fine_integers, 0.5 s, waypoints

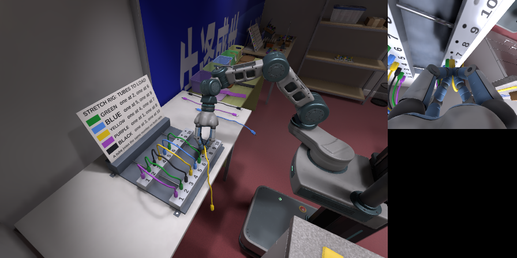R 558 215 923, -17 47 -87, -87 33 35, 3, tips 0 -9 157, 9 0 157, 0 13 159, -12 0 158. Base. Camera 326 731 1515, 37 -66 -66, -87 -49 1
55823,21512,92289,-15773,24748,7641,328,0,-899,15685,902,0,15713,0,1329,15905,-1185,0,15835,0,0,0

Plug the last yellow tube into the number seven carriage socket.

55712,21699,90536,-15763,24750,7652,0,0,-84,15274,-409,0,14910,0,-483,14901,526,0,14931,13,1,1
